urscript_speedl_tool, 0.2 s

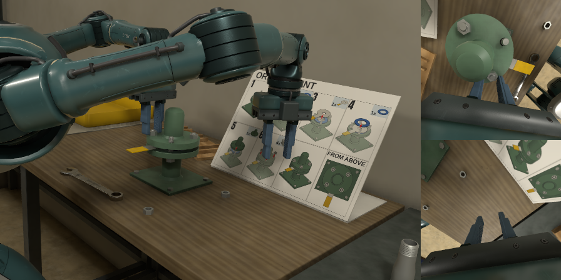R 157 266 870, 1 100 0, 97 -1 22, 34. L -121 284 1051, 0 100 -1, -66 0 -75, 27. Base. Camera 412, 2 28 96, 100 -8 0

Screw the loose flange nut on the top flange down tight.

speedl(in_tool([0.000, 0.000, 0.000, 0.00, 0.00, 0.00]), a=5) # right
rq_move(176) # right
speedl(in_tool([0.006, 0.013, 0.001, -0.01, -0.02, -2.23]), a=5) # left
rq_move(178) # left
set_base([0.000, 0.000, 0.00])
